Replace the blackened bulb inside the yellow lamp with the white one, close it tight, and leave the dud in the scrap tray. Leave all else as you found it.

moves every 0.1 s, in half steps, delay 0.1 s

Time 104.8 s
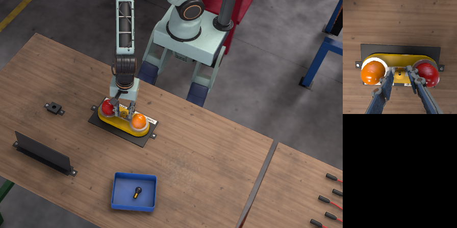C555 R497895517500600500401500512037e496785594

R500500500500500500475
hold
hold
hold
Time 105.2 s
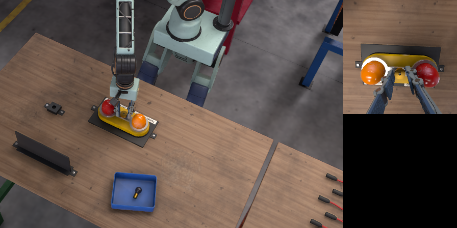C555 R497895517500600500401500512026e496785594

hold
hold
hold
hold
R500500500500520500500
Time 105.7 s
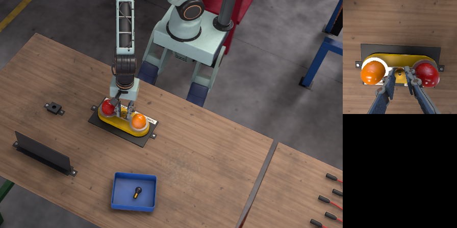C555 R497895517500600500401500512025e496785594

R500500500500544500500
R500500500500572500500
R500500500500594500500
R500500500500602500500
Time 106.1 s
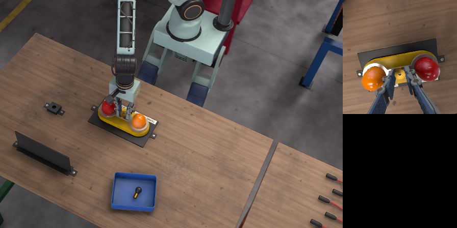C555 R497895517500600500410500543025e499783592

R500500500500606500500
R500500500500608500500
R500502500502610501500
R500502500502608501500
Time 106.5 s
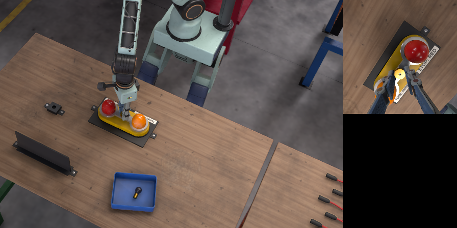C555 R497895517500600500468500595025e507778590

R500502500503606499500
R500502500503608499500
R500502500503608499500e522496488
R500502500503608499500
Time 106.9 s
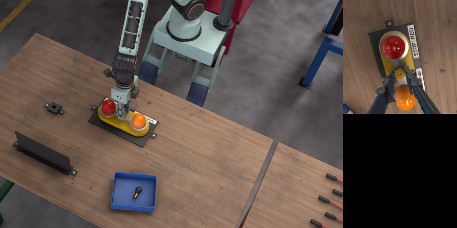C555 R497895517500600500548500588025e514775586

R500502500503608499500
R500502500503610499500
R500502500503610499500
R500502500501610498500
